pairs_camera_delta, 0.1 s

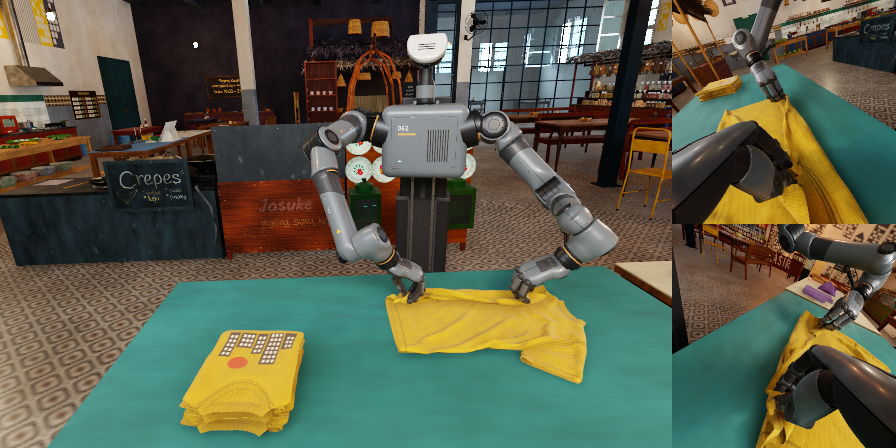R 197 193 1089, 2 85 53, 100 -2 -2, 0, tips 17 44 121, 24 58 125, 6 56 123, -13 52 121. L 498 179 1033, 2 76 65, 100 -7 6, 0, tips 16 -43 122, 24 -57 125, 6 -56 125, -13 -49 121. Base. Camera 1367, -3 -95 -32

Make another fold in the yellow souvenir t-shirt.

R: position x=-1 y=+0 z=-1 thumb thumb_x=+3 thumb_y=+18 thumb_z=-8 index index_x=-1 index_y=-16 index_z=-6 middle middle_x=+0 middle_y=-5 middle_z=-2 ring ring_x=+0 ring_y=+2 ring_z=+0 | L: position x=+0 y=-1 z=+0 thumb thumb_x=+5 thumb_y=-29 thumb_z=-15 index index_x=-2 index_y=+22 index_z=-10 middle middle_x=+0 middle_y=+11 middle_z=-5 ring ring_x=+0 ring_y=+0 ring_z=+0 | base forward=+0 left=+0 turn_left=+0.0
